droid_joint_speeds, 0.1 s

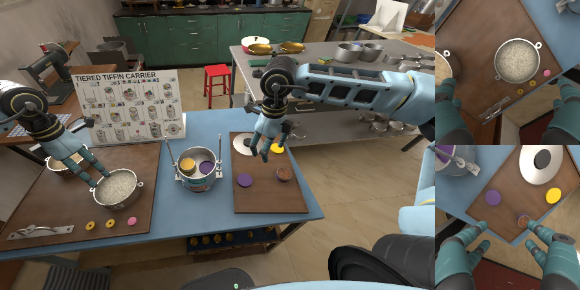R joints 109 61 -104 116 -81 96 -64, 412 -254 195, -6 -11 -99, 49 -87 7, 61, tips 18 -39 131, 19 39 131, -19 39 131, -19 -38 131. L joints 97 57 -94 96 -86 91 -99, 497 281 176, 0 0 -100, -74 -67 0, 112, tips 19 82 121, 19 -84 120, -19 -84 120, -19 84 120. Torso joints 663. Base. Head -15 48. Camera 130 -20 581, 64 -17 -75, -26 -97 0

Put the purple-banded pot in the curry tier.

[-0.34, 0.59, -0.25, 0.02, -0.43, -0.28, 0.37, 0.45, 0.000, 0.000, 0.000, 0.000, 0.000, 0.000, 0.000, 0.000, 0.000, 0.000, 0.000, 0.000, 0.00, -0.01, 0.00, -0.01, 0.00, 0.00, 0.00, 0.00, 0.000, 0.000, 0.000, 0.000, 0.000, 0.000, 0.000, 0.000, 0.000, 0.000, 0.000, 0.000, 0.000, 0.000, 0.000, 0.00, 0.00, 0.00]
